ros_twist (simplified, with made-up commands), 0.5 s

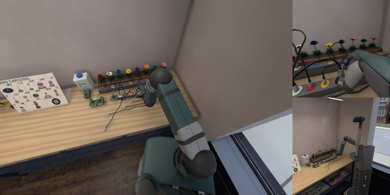R 567 373 101, 23 73 -64, 97 -14 18, 2, tips 18 34 106, 19 57 108, 6 45 63. Base. Head 10 57. Camera 9 185 893, 53 9 -84, 17 -99 0

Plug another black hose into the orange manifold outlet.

twist: {linear: {x: 0.044, y: 0.055, z: -0.050}, angular: {x: 0.32, y: 0.16, z: -0.12}}
gripper: {position: 0.000}
thumb: {thumb_x: 0.000, thumb_y: 0.000, thumb_z: 0.000}
index: {index_x: 0.000, index_y: 0.000, index_z: 0.000}
middle: {middle_x: 0.000, middle_y: 0.000, middle_z: 0.000}
cmd_vel: {linear: {x: 0.000, y: 0.000}, angular: {z: 0.000}}
head: {pan: 0.00, tilt: 0.00}
